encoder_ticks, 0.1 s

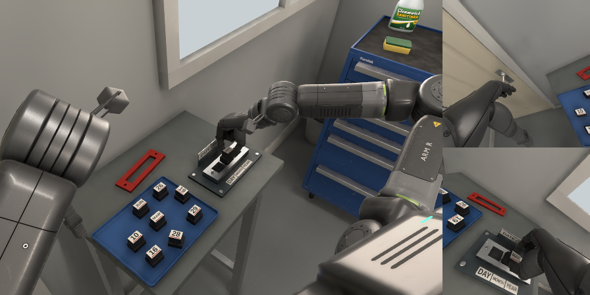R joints 43 116 -42 118 91 -40 34, 401 -492 60, 4 9 -100, 97 -25 2, 7, tips 15 32 124, 15 62 125, 7 45 64, -10 42 57, -22 41 52. L joints 123 6 -72 79 74 -103 69, 518 -48 268, 0 0 -100, -100 0 0, 96, tips 15 12 123, 21 -106 124, 4 -106 125, -13 -107 122, -28 -104 102. Torso joints 189. Camera 211 113 662, 24 -69 -68, -92 -38 6
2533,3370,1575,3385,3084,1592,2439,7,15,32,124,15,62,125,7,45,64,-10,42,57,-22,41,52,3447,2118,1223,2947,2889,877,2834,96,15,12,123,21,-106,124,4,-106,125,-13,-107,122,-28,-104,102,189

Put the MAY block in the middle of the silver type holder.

2525,3372,1579,3393,3060,1592,2460,0,15,39,123,16,56,124,7,45,64,-11,43,57,-21,40,52,3447,2118,1223,2947,2889,877,2834,96,15,12,123,21,-106,124,4,-106,125,-13,-107,122,-28,-104,102,189
